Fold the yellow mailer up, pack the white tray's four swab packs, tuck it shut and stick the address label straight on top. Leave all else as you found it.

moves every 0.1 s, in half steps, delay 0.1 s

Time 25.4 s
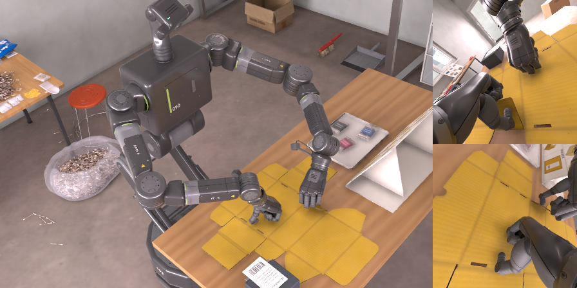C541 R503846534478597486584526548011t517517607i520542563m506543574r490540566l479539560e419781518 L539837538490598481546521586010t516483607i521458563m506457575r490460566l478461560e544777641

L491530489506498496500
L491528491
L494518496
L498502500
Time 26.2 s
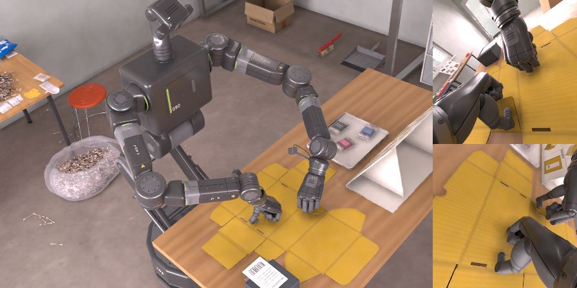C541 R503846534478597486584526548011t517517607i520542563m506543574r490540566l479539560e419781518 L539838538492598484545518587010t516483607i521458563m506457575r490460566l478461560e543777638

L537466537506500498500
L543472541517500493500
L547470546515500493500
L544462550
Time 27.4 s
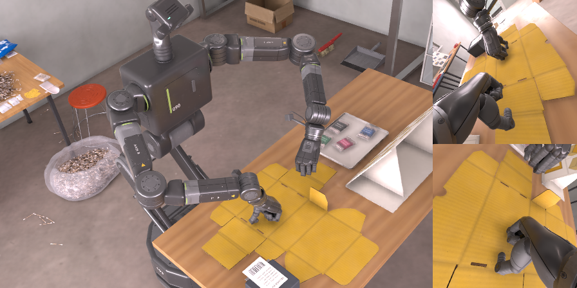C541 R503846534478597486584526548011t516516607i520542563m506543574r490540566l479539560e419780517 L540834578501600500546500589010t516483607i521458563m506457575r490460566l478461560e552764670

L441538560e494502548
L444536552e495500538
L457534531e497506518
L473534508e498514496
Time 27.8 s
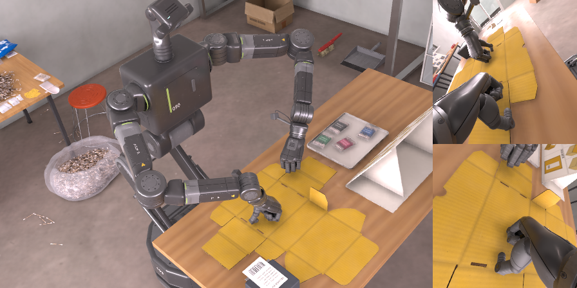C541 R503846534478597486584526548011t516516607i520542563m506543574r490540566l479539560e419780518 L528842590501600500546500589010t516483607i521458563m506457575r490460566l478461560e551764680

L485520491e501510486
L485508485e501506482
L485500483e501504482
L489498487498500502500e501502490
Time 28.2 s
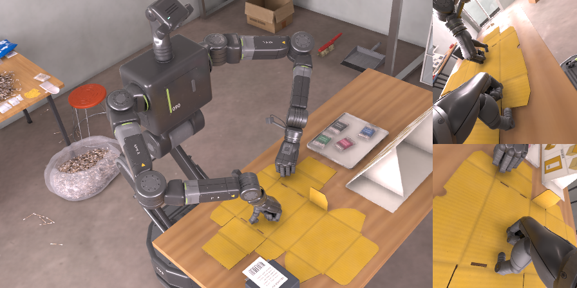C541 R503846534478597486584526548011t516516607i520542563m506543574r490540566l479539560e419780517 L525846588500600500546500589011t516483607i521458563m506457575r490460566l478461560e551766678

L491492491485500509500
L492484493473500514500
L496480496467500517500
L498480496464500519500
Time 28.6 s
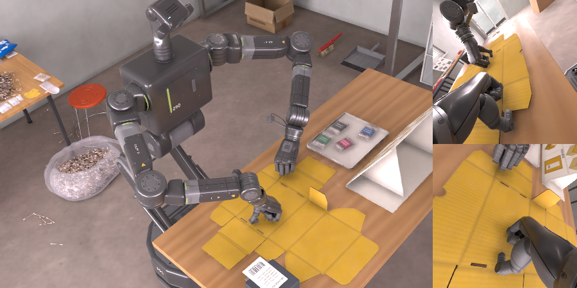C541 R503846535478596486584526548011t516516607i520542563m506543574r490540566l479539560e419780517 L524843588494599488546514588014t515486608i521458563m506457575r490460566l478461560e550768682

L498482496464500519500
L498482494467500517500
L498482494467500517500
L496480494467500517500
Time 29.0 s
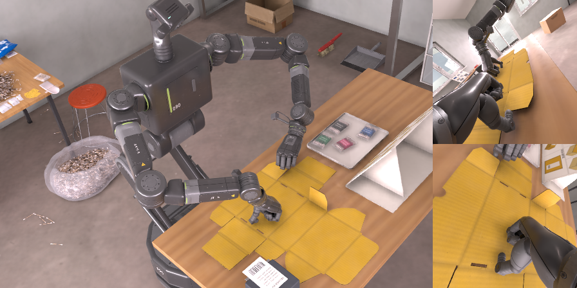C541 R503846534478596486584526548011t516516607i520542563m506543574r490540566l479539560e419780517 L524840588482592465543540581014t517486608i521458563m506457575r490460566l478461560e546776693

L493476489477498512500
L489470483
L484470479
L482476476
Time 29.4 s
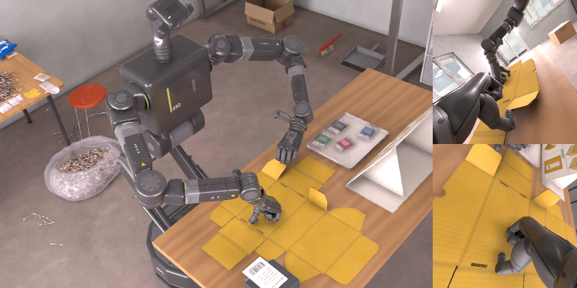C541 R503846534478596486584526548011t516516607i520542563m506543574r490540566l479539560e419780517 L523834587476585454540552576013t517485607i521458563m506457575r490460566l478461560e542781698

L480480474
L478482472e509492483
L484490479
hold
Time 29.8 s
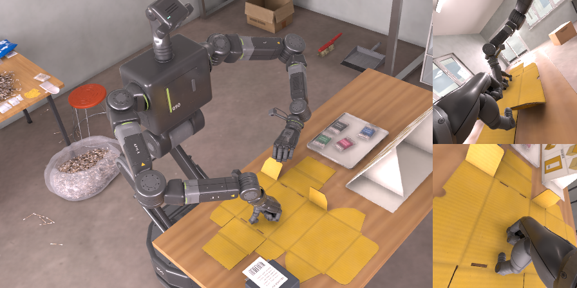C541 R503846534478597486584526548011t516516607i520542563m506543574r490540566l479539560e419780517 L519828583476585453540552575010t517483606i521458563m506457575r490460566l478461560e544778696

hold
hold
L485500481
L470494470500498500500
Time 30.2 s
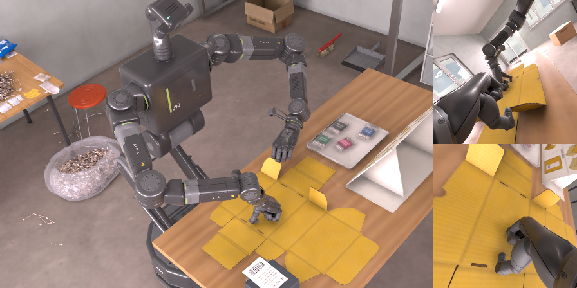C541 R503846534478596486584526548011t516516607i520542563m506543574r490540566l479539560e419780517 L519828583476585453539552576010t517482606i521458563m506457575r490460566l478461560e544778696

L465500463504498498500
L467512463510500495500
L472524468517500491500
L476524472521500490500
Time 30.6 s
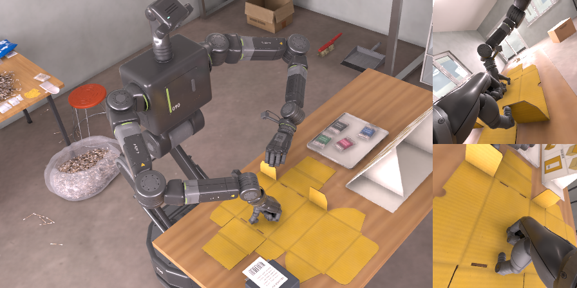C541 R503846534478597486584526548011t516516607i520542563m506543574r490540566l479539560e419780517 L512828577479588458540547578009t516482606i521458563m506457575r490460566l478461560e547774688

L482520478523500490500
L483520481521500490500
L483524481521500490500
L485526481521500488500e476364346
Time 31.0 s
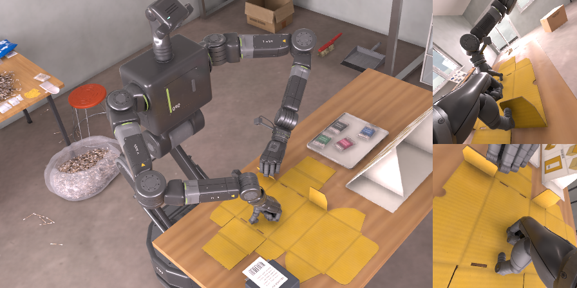C541 R503846534478596486584526548011t516516607i520542563m506543574r490540566l479539560e419780517 L507833573485595472543532584010t516483607i521458563m506457575r490460566l478461560e553758669

L493528483519498487500e466402373
L497532486513498493500e472458418
R496522502 L493532489506500496500e482492446
L493530491504500498500e489510463
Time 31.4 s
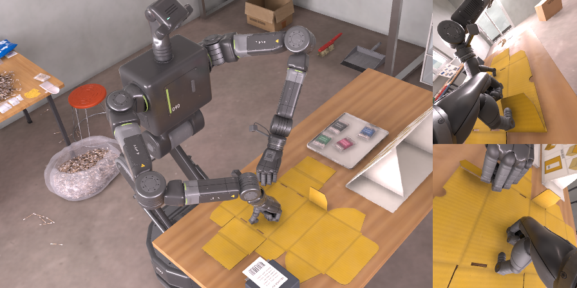C541 R503846534478597486584526548011t516517607i520542563m506543574r490540566l479539560e419780517 L506839570491598483545519587010t516483607i521458563m506457575r490460566l478461560e548739644

L494524494504500498500e492512473
L496514496e497506488
L502496500e500496502
L508476507e504486520
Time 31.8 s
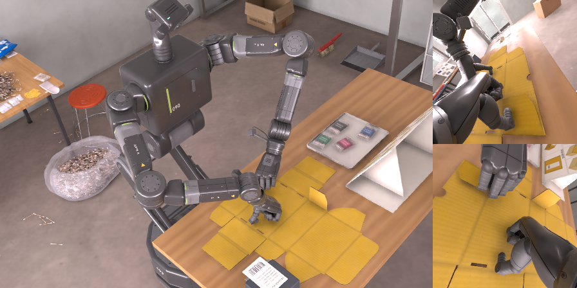C541 R503846534478597486584526548011t516516607i520542563m506543574r490540566l479539560e419780517 L505842569493599485545517588010t516483606i521458563m506457575r490460566l478461560e546739639

L517460515498500502500e516486553
L524454524494500504500e527504588
L535460535500500500500
L543470541512500495500
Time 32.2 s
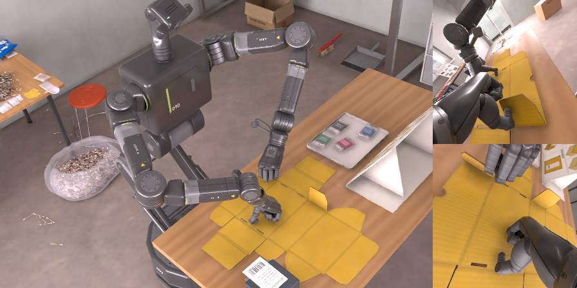C541 R503846534478597486584526548011t516516607i520542563m506543574r490540566l479539560e419780518 L509834573492598483545519587010t516483607i521458563m506457575r490460566l478461560e549737649

L545472544517500493500e503482558
L547464544e507502585
Re500512502 L555476538504502498500e512548603
L576504532504504498500e510586597
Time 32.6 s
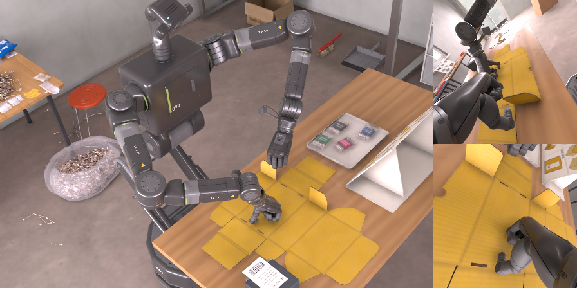C541 R503846534478597486584526548011t516516607i520542563m506543574r490540566l479539560e419780518 L518828583495599490545511588010t516483607i521458563m506457575r490460566l478461560e551736665

L590528527506506496500e503584560
L594536523506506496500
L591534521506506496500
L591536521506508496500
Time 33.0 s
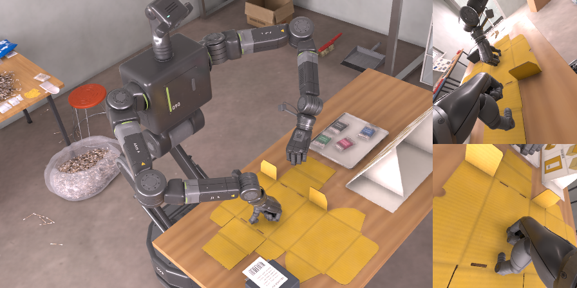C541 R503846534478597486584526548011t516516607i520542563m506543574r490540566l479539560e419779518 L537833589497600495549506587010t516483607i521458563m506457575r490460566l478461560e552751680

L589532519506508496500
L589534521506506496500e503522484
L569536513504504496500
L538536501
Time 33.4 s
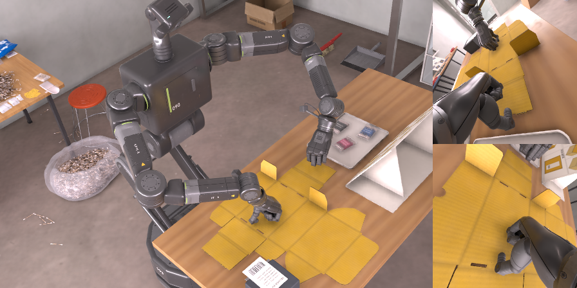C541 R503846534478596486584526548012t516516607i520542563m506543574r490540566l479539560e419780518 L556841594499600499553501585010t516483607i521458563m506457575r490460566l478461560e552758679

L509530491502502498500
L491516485
L485508487
L489504487
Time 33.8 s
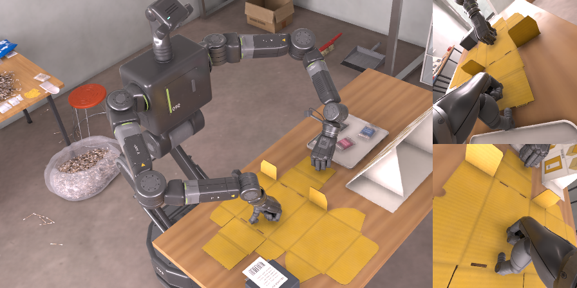C541 R503846534478596486584526548011t516516607i520542563m506543574r490540566l479539560e419780517 L558845593500600500555500584011t517483607i521458563m506457575r490460566l478461560e552761675

L491500489
hold
hold
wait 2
L494500494498500502500
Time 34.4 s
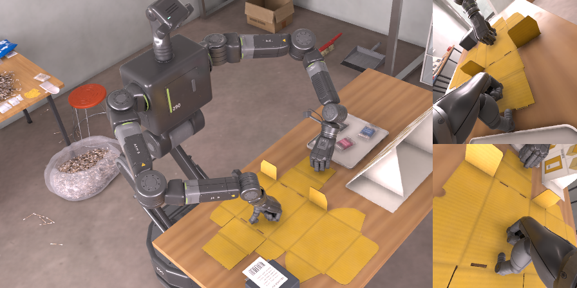C541 R503846534478596486584526548012t516516607i520542563m506543574r490540566l479539560e419780517 L557845592501600500554500584012t516485607i521458563m506457575r490460566l478461560e552761675

L494498494494500506500
L494494494487500509500
L494490494485500511500
L494488494483500511500
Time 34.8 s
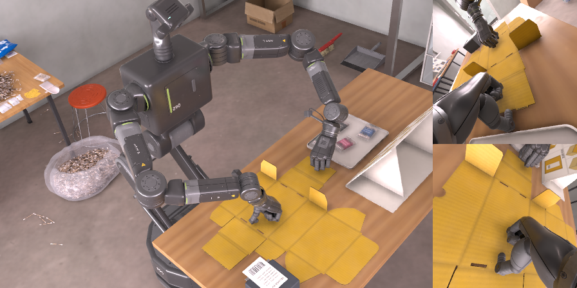C541 R503846534478596486584526548012t516516607i520542563m506543574r490540566l479539560e419780517 L557845592497600494554507584013t516485608i521458563m506457575r490460566l478461560e552763677

L496486494483500511500
L496486494483500511500
L496488494483500511500
L494488494483500513500
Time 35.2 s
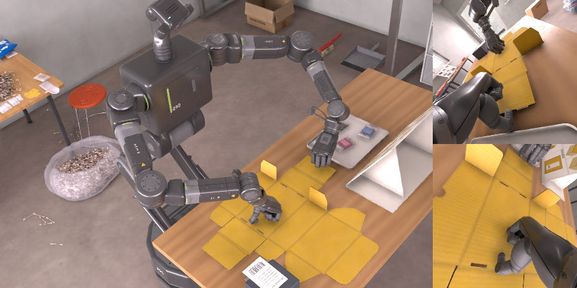C541 R503846534478596486584526548012t516516607i520542563m506543574r490540566l479539560e419780517 L557842592489598483554520582013t516486608i521458563m506457575r490460566l478461560e551767681

L496486494477500516500
L496482494470500520500e486542519
L496482496468500522500e482550519
L494482496470500520500e485544513
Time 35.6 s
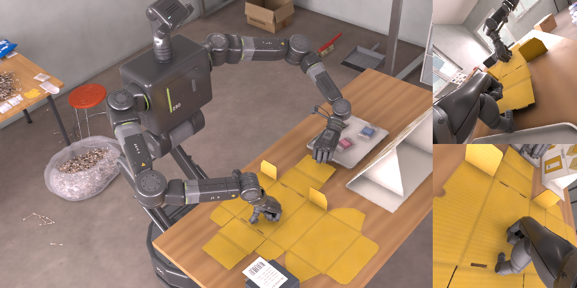C541 R503846534478596486584526548012t516516607i520542563m506543574r490540566l479539560e419780517 L557839592478591466550540577013t517486608i521458563m506457575r490460566l478461560e549773685

L491476491479500514500e489530511
L487468485e493516509
L480462476e495506508
L474462472e498504506
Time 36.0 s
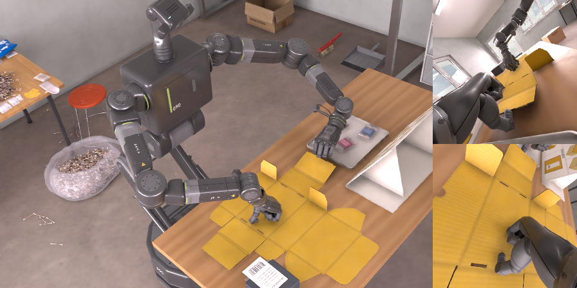C541 R503846534478596486584526548012t516516607i520542563m506543574r490540566l479539560e419780517 L556833591472585456547553571013t517485607i521458563m506457575r490460566l478461560e547778688

L470466470e498506502
L468474467e498510498
L476486474e498510496
hold
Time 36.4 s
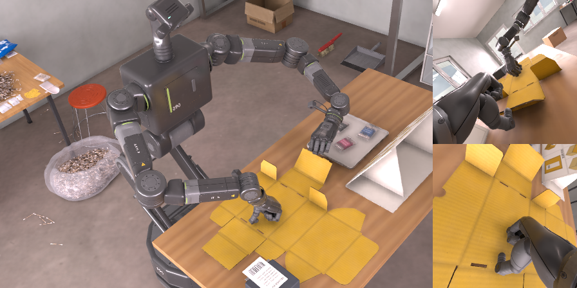C541 R503846534478596486584526548012t516516607i520542563m506543574r490540566l479539560e419780517 L552826587472585456547552571010t517483606i521458563m506457575r490460566l478461560e546778689

L493506489
hold
L493508489
L485514483502502498500
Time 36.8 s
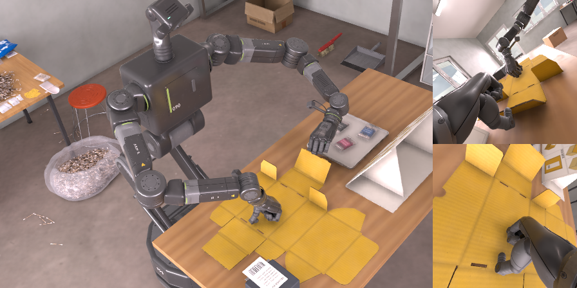C541 R503846534478596486584526548012t516516607i520542563m506543574r490540566l479539560e419780517 L552825586472585456546553571010t517482606i521458563m506457575r490460566l478461560e546779689

L476524472506502496500
L471536466512500495500
L469550465515502493500
L467548463517502491500
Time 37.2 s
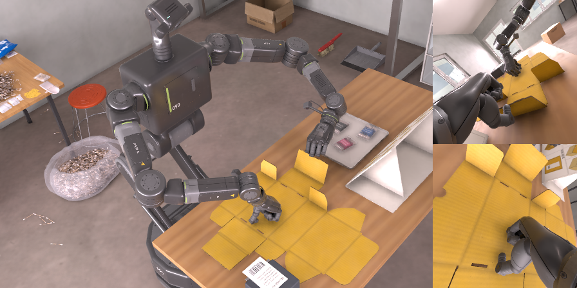C541 R502846535478597486584526548011t515516607i520542563m506543574r490540566l479539560e419780517 L549825583476589460548547574001t518473603i521458563m506457575r490460566l478461560e547778687

L470538468519502491500
L478514474519500491500
L480468474517500489500t499506501
L474448474519500487500e516446471
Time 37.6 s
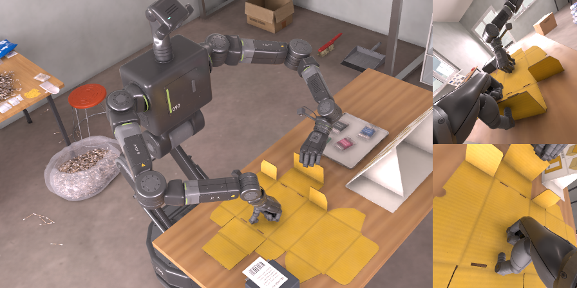C541 R503846534478597486584526548012t516516607i520542563m506543574r490540566l479539560e419780517 L543828578482594472551533579010t516482607i521458563m506457575r490460566l479461560e549776681

L468446467519500487500
L463452461521500486500
L459462457523500484500
L456472452527500482500
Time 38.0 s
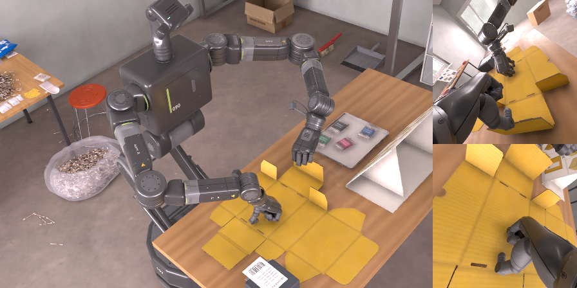C541 R503846534478596486584526548012t516516607i520542563m506543574r490540566l479539560e419780517 L537818572492599487554515583010t516482606i521458563m506457575r490460566l478461560e552766674

L452480448530500480500
L448488446530500480500
L457494455525500484500e487460413
L504496502504500498500e500488498
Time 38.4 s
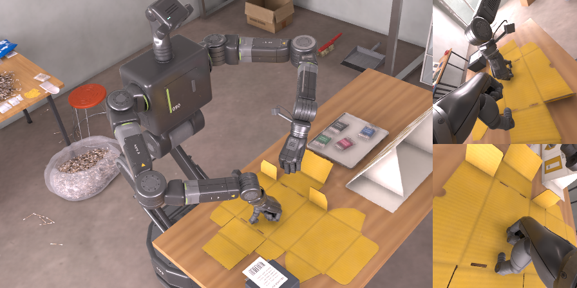C541 R503846534478597486584526548012t516516607i520542563m506543574r490540566l479539560e419780517 L527815562506600508555490583010t516482606i521458563m506457575r490460566l478461560e552756655

L552496552481500513500e513520589
L578508580470500520500e512540627
L578518578473500518500
L569530566481500513500
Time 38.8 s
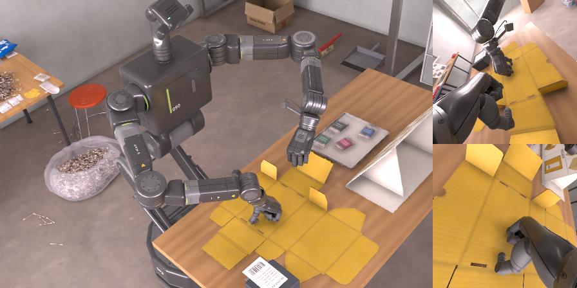C541 R503846534478596486584526548012t516516607i520542563m506543574r490540566l479539560e419780517 L537815572498600496555505583010t516482606i521458563m506457575r490460566l478461560e553758665

L558536555489500507500
L547534544498500502500
L543528540504500498500
L539522537508500497500
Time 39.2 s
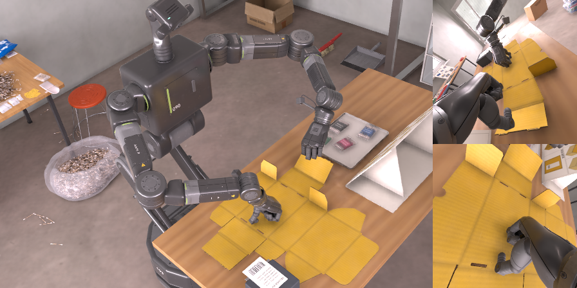C541 R503846534478596486584526548012t516516607i520542563m506543574r490540566l479539560e419780517 L548822583494599489555512583010t516482606i521458563m506457575r490460566l478461560e551765680

L537520535508500495500
L524514522
hold
hold
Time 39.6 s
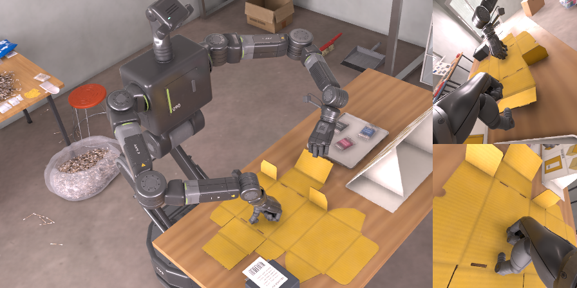C541 R503846534478596486584526548012t516516607i520542563m506543574r490540566l479539560e419780517 L555826590496600493555508583010t516482606i521458563m506457575r490460566l478461560e551766683

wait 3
L500502496
L502502494
hold
hold
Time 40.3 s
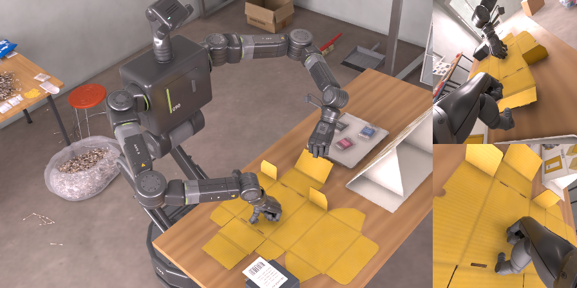C541 R503846534478596486584526548012t516516607i520542563m506543574r490540566l479539560e419780517 L555826589496600494555507583010t516482606i521458563m506457575r490460566l478461560e551766682

hold
L506506506489500509500e497502512
L513512513477500516500
L511522511470498520500
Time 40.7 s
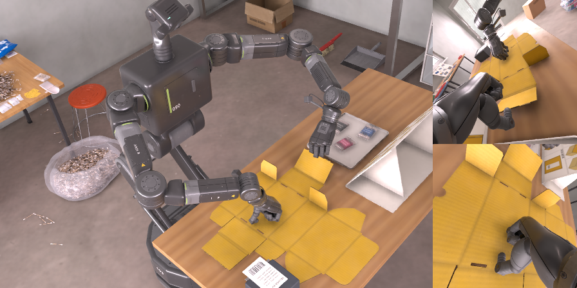C541 R503846534478597486584526548011t516516607i520542563m506543574r490540566l479539560e419780517 L556827590492599488554514583010t516482606i521458563m506457575r490460566l478461560e550766683

L502528502470500520500
L489528487473500518500
L476520474473500518500
L472496472477500514500
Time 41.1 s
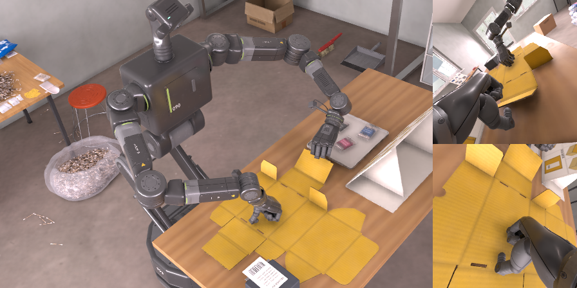C541 R503846534478596486584526548012t516516607i520542563m506543574r490540566l479539560e419780517 L555832589479592468551539577010t516482606i521458563m506457575r490460566l478461560e548774687

L476476476483500511500e492524503
L480482476
L480504478502500500500
L480520478508500495500
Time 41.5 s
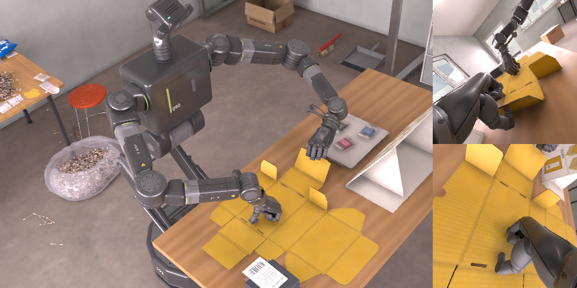C541 R503846534478596486584526548012t516516607i520542563m506543574r490540566l479539560e419780517 L549829583473587459548549573010t516482606i521458563m506457575r490460566l478461560e546779686

L480526476513500491500
L480516476517500489500
L478500476517500489500
L480476476517498489500
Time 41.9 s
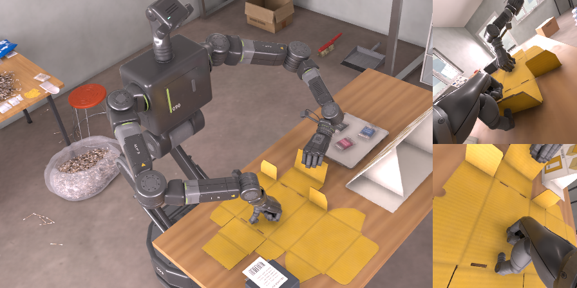C541 R503846534478596486584526548012t516516607i520542563m506543574r490540566l479539560e419780517 L546833580479592468551538577011t516484607i521458563m506457575r490460566l479460560e547779682

L478458476519498489500
L472446470519500487500
L467446465521500488500e515448461
L461454459521498488500e514446449
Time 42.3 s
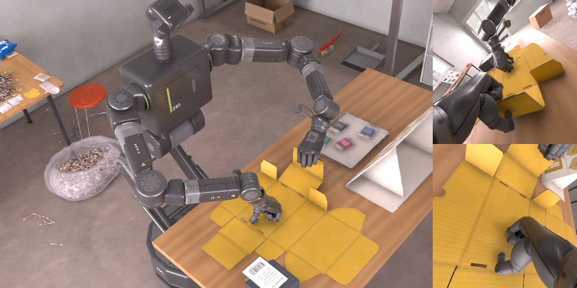C541 R503846534478596486584526548012t516516607i520542563m506543574r490540566l479539560e419780517 L542825576489598481554522581014t515486608i521458563m506457575r490460566l479460560e550771678

L459464457521498490500
L470480468512498495500
hold
hold
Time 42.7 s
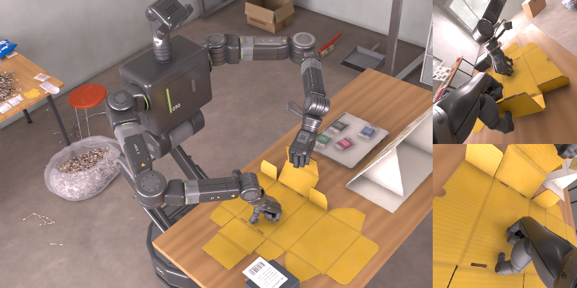C541 R503846534478597486584526548012t516516607i520542563m506543574r490540566l479539560e419780517 L536818570497600492555508583015t514487608i521458563m506457575r490459566l479460560e552761668

L498506494500496504500
hold
hold
L476502472512498497500
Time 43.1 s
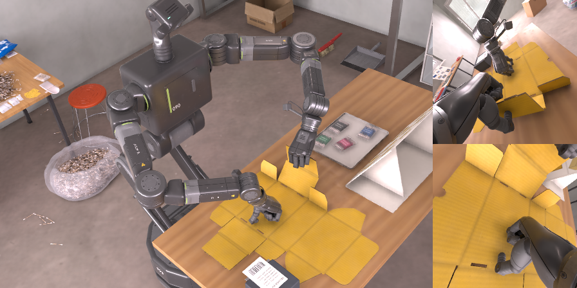C541 R503846534478596486584526548012t516516607i520542563m506543574r490540566l479539560e419780517 L536818570498600493555507583015t514487608i521458563m506457575r490459566l479460560e552761668

L456498450525498488500
L441500437529498484500
L445510439527496488500
L480514474510496499500e493492465
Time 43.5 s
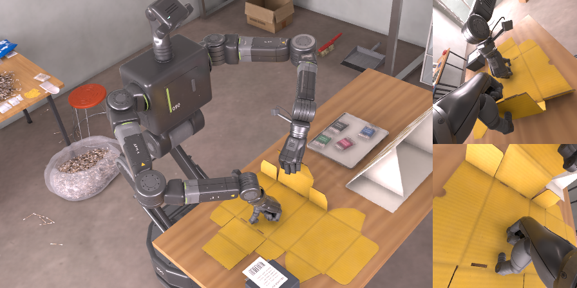C541 R503846534478597486584526548011t516516607i520542563m506543574r490540566l479539560e419780517 L527815562509599509555487582016t513488608i521458563m506457575r490459565l479460559e551755654

L521512516491496511500e509512541
L545508542482496519500
L549510546480496519500
L558514555478498520500t501498499
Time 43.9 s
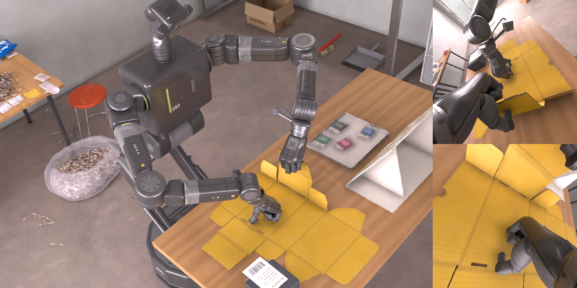C541 R503846534478597486584526548011t516516607i520542563m506543574r490540566l479539560e419780517 L530815565506600504555493583012t515485607i521458563m506457575r490459565l479460559e552755655

L569518566476498522500
L571526568481498517500
L561530561489498509500e493522566
L552530550498500502500e495506540
